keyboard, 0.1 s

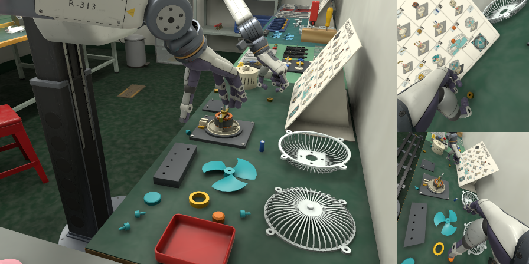R 18 266 586, 0 100 -1, 74 0 67, 96, tips 15 -12 123, 21 106 124, 4 106 125, -13 107 122, -28 104 102. L 258 423 1074, 0 100 0, -83 0 56, 16, tips 17 -25 106, 17 -69 108, 6 -44 75, -10 -40 66, -21 -39 59. Base. Camera 459, 0 48 88, 100 0 0

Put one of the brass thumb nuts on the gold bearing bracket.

L> f8 x1
